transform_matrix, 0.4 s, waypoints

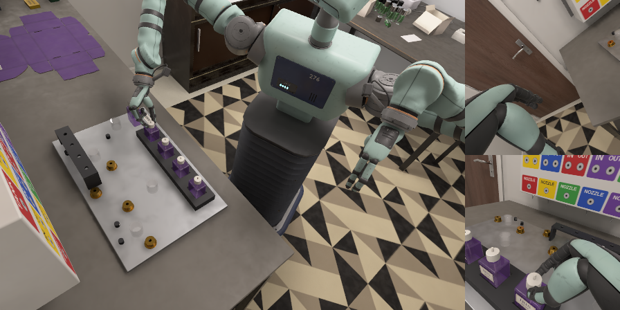R 415 -356 93, 10 57 -81, 98 -19 -1, 9, tips 10 22 105, 13 51 105, 5 37 55. L 413 227 311, 0 0 -100, -100 0 0, 81, tips 13 10 103, 18 -89 104, 3 -90 105. Base. Camera 905 119 784, -60 -22 -77, -49 86 14
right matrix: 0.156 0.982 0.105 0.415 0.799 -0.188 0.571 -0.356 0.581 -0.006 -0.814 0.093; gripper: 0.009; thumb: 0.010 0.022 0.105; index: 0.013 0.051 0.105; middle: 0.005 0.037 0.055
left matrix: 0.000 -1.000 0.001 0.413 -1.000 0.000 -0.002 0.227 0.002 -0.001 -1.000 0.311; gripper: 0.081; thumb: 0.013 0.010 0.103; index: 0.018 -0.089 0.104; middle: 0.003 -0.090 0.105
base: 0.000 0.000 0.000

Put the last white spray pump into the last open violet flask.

right matrix: 0.150 0.984 0.099 0.415 0.800 -0.180 0.572 -0.356 0.581 -0.007 -0.814 0.094; gripper: 0.010; thumb: 0.010 0.021 0.105; index: 0.013 0.052 0.105
left matrix: 0.000 -1.000 0.002 0.413 -1.000 0.000 -0.002 0.227 0.002 -0.002 -1.000 0.311
